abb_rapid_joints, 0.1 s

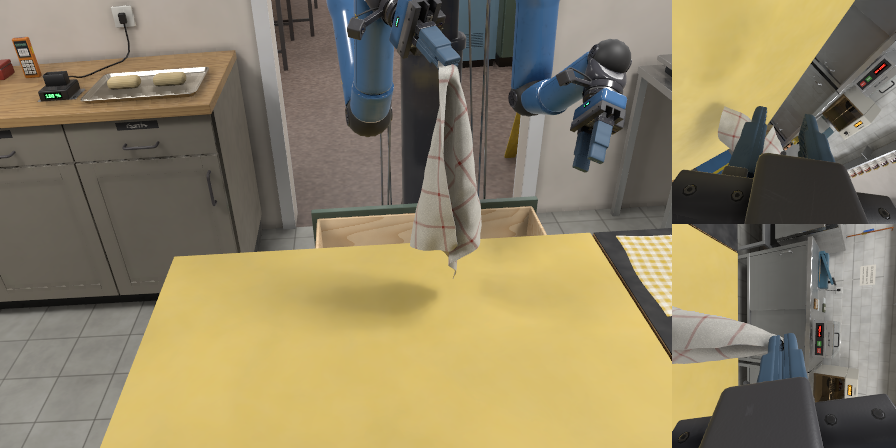R joints -9 30 134 18 -98 -95, 593 -68 1250, 81 43 -41, 36 19 91, 3. L joints 14 -6 134 32 -81 92, 513 204 1025, 75 -35 -56, 65 27 71, 34. Torso joints 681. Base. Camera 1492 -210 1547, -84 -4 -54, -1 100 -7
T_ROB_R: MoveAbsJ [-8.8,29.5,134.0,17.8,-98.3,-95.2], vmax, fine, tool0;
T_ROB_R: g_MoveTo 2.5;
T_ROB_L: MoveAbsJ [13.9,-5.6,134.3,31.6,-81.1,91.5], vmax, fine, tool0;
T_ROB_L: g_MoveTo 34.4;
Set_torso [680.5];
Set_base [0.0,0.0,0.0];

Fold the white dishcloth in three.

T_ROB_R: g_MoveTo 4.4;
